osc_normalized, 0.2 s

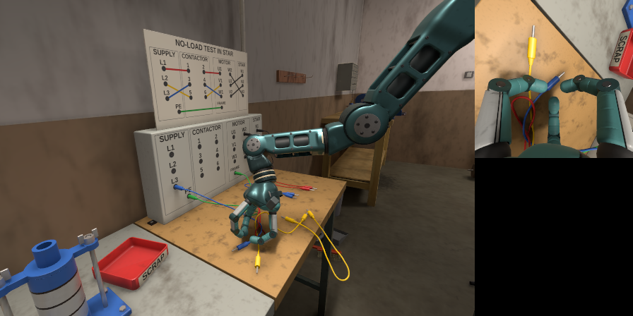R 471 257 24, 19 49 -85, 96 8 26, 25, tips 0 -21 137, 18 10 136, -18 10 136. Base. Camera 194 667 381, 55 -79 -27, -82 -57 -4

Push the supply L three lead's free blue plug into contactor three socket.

[0.013, 0.037, 0.000, 0.000, 0.000, 0.000, 0.66, 0.000, 0.000, 0.000, 0.000, 0.000, 0.000, 0.000, 0.000, 0.000, 0.000, 0.000, 0.000]
